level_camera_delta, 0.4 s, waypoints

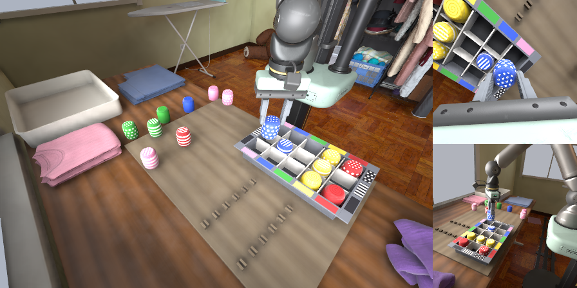R 144 301 413, -1 100 0, -100 -1 4, 41. Camera 450, -1 69 73, 100 1 0

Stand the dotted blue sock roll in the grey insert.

R583510527500500499490
